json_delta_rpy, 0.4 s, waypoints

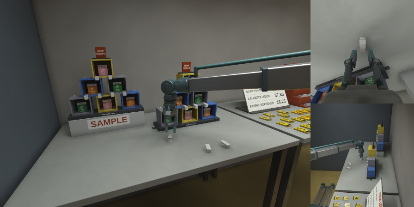R 732 630 56, 2 -1 -100, 46 89 0, 30. Base. Camera 75 904 400, 92 -27 -27, -30 -95 -4

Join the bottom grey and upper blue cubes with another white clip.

{"arm": {"position": {"x": -2.1, "y": 2.7, "z": -38.2}, "rotation": {"roll": 0.7, "pitch": 1.0, "yaw": -0.8}}, "base": {"forward": 0.0, "left": 0.2, "turn_left": 0.0}}
